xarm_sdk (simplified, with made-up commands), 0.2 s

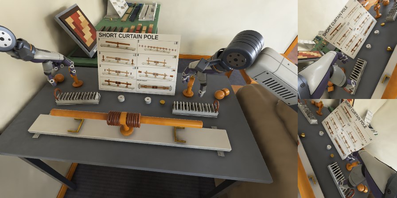R 562 -119 189, -1 0 -100, 86 51 0, 75, tips 15 3 125, 24 93 126, 6 92 125, -10 40 66, -21 39 59. L 568 404 189, -1 0 -100, -88 48 0, 70, tips 15 -5 126, 23 -89 126, 6 -91 125, -10 -40 66, -21 -39 60. Base. Camera 130 8 559, 69 7 -72, 10 -100 0
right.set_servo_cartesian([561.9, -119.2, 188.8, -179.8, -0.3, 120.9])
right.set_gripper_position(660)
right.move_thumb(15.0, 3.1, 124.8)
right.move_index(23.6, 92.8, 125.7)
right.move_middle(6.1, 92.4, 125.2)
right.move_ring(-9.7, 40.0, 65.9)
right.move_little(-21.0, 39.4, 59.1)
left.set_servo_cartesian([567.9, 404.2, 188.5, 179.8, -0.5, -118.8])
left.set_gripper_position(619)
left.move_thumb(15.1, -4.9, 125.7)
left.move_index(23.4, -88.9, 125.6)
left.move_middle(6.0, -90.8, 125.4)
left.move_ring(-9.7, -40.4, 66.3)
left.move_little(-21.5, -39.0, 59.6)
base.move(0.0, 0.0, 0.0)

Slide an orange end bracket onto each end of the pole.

right.set_servo_cartesian([596.9, -125.8, 184.8, -180.4, -0.1, 106.8])
right.set_gripper_position(599)
right.move_thumb(15.0, 6.5, 124.8)
right.move_index(23.6, 88.7, 125.7)
right.move_middle(6.1, 87.8, 125.2)
right.move_ring(-10.7, 40.0, 66.3)
right.move_little(-21.0, 38.4, 59.5)
left.set_servo_cartesian([606.2, 422.2, 185.1, 180.2, -0.2, -103.2])
left.set_gripper_position(598)
left.move_thumb(15.1, -3.8, 124.8)
left.move_index(23.4, -86.9, 125.6)
left.move_middle(6.0, -87.3, 125.4)
left.move_ring(-9.8, -39.8, 65.6)
left.move_little(-21.5, -39.0, 59.7)
base.move(-0.1, 0.0, 0.0)
